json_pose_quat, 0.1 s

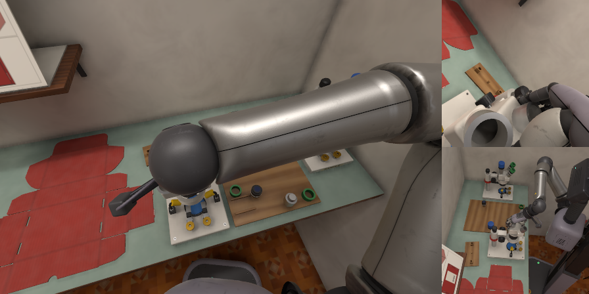R 305 103 258, 2 0 -100, 89 45 2, 67, tips 13 0 105, 17 82 106, 4 76 106, -11 76 102. Base. Camera 124 5 588, 59 5 -81, 8 -100 0
{"arm": {"position": [0.305, 0.103, 0.258], "rotation": [0.009, 0.525, 0.851, 0.006], "gripper": 0.067, "thumb": [0.013, 0.000, 0.105], "index": [0.017, 0.082, 0.106], "middle": [0.004, 0.076, 0.106], "ring": [-0.011, 0.076, 0.102]}, "base": [0.000, 0.000, 0.000]}

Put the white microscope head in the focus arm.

{"arm": {"position": [0.304, 0.102, 0.251], "rotation": [0.009, 0.525, 0.851, 0.005], "gripper": 0.052, "thumb": [0.014, 0.028, 0.104], "index": [0.017, 0.069, 0.108], "middle": [0.004, 0.066, 0.105], "ring": [-0.010, 0.073, 0.102]}}
